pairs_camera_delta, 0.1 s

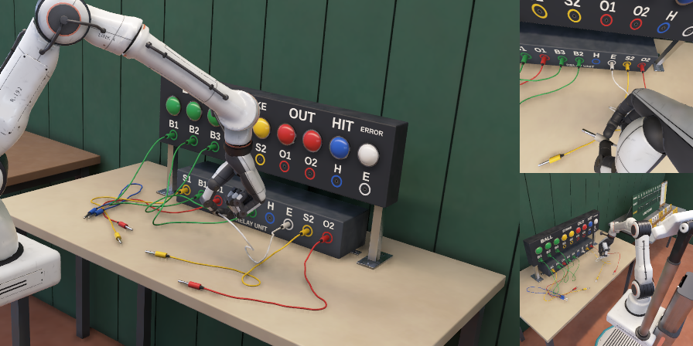R -107 101 1694, -59 77 25, 73 38 57, 0, tips 25 50 154, 26 77 157, 9 64 89, -14 61 79, -31 60 72. Base. Camera 755, 7 -95 -30

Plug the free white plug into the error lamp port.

position x=+58 y=-7 z=-8 rotation rx=-4.9 ry=+12.7 rz=-2.9 grip=+1 thumb thumb_x=+2 thumb_y=+15 thumb_z=-7 index index_x=+3 index_y=-14 index_z=-8 middle middle_x=+0 middle_y=+0 middle_z=+0 ring ring_x=-1 ring_y=+0 ring_z=+0 little little_x=+1 little_y=+0 little_z=+0 | base forward=+0 left=+0 turn_left=+0.0
